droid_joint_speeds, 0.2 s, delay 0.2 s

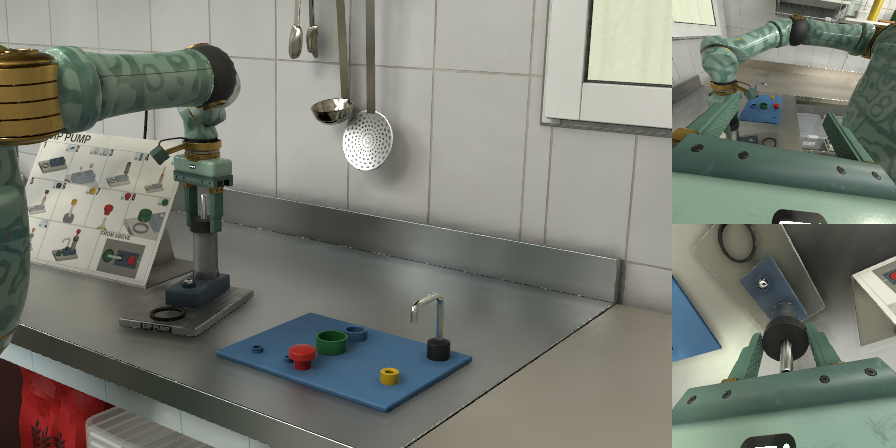R joints 96 7 -112 60 -101 87 -148, 550 -61 154, 0 0 -100, 13 99 0, 55. L joints 37 55 -30 109 -59 73 -95, 399 148 351, -5 -100 -7, -99 6 -12, 110. Torso joints 459. Base. Camera -638 -1153 546, 80 54 -24, 56 -83 1

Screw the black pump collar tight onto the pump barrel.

[-0.03, 0.04, 0.08, 0.03, -0.09, 0.03, 1.93, 0.57, 0.00, 0.00, 0.00, 0.00, 0.00, 0.00, 0.00, 0.00, 0.000, 0.000, 0.000, 0.00]
